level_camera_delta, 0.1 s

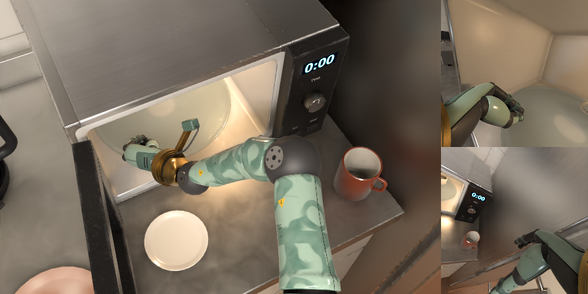R 335 483 294, 0 100 0, 31 0 95, 81, tips 13 -10 103, 18 89 104, 3 90 105. L -149 779 521, -6 62 78, 100 0 8, 0, tips 12 -35 104, 19 -42 105, 3 -41 105. Camera 823, 0 84 55, 100 0 0

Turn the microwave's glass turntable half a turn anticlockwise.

R500500500500500500500 L500510500500503500500t501496499i499503499m500501499
